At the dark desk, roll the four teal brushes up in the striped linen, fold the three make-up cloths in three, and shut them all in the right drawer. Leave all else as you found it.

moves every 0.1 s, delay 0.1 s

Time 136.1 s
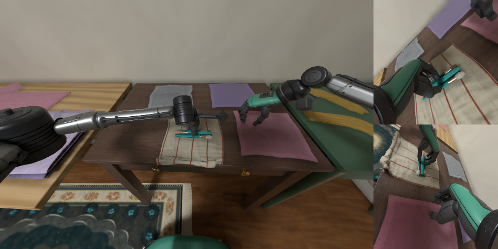C546 R558590337500600500412500547027t515526624i521567625m504568625r488568622l472570609e613542256 L504600336500600501486501401021t515471625i521435626m503435626r487437622l473437609e412549292 E503532

hold
Lm501500500
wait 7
L499494501t500502500i500498500m500499500r501498500l500498500
L499486501
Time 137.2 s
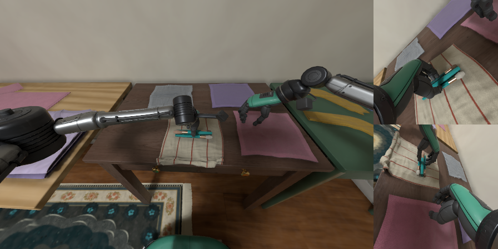C546 R558590337500600500412500547027t515526624i521567625m504568625r488568622l472570609e613542256 L504600336500600501486501401023t515472625i521435626m504434626r487434622l473433609e412549292 E503532

L499483502500503500500
L498488502500507501500
L496493504499511501500
L494495507499513500500
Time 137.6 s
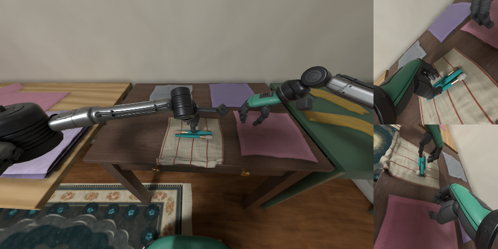C546 R558590337500600500412500547027t515526624i521567625m504568625r488568622l472570609e613542256 L504594336500600501482501402026t515474625i521433626m504433626r488432622l473431609e411547292 E503532

L491496511500513499500e499491501
L489497512500514500500
L487498513500514500500
L486499514500514500500
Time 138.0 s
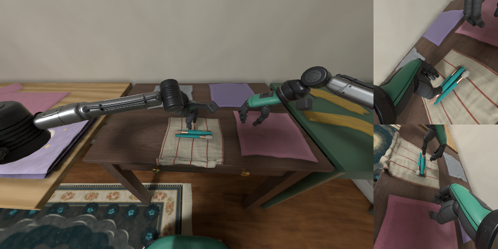C546 R558590337500600500412500547027t515526624i521567625m504568625r488568622l472570609e613542256 L501591339500600501464501407026t515474625i521433626m504433626r488432622l473431609e406545290 E503532

L485500514500514500500
L484500514500514500500
L483500513500514500500
L482500512499514500500
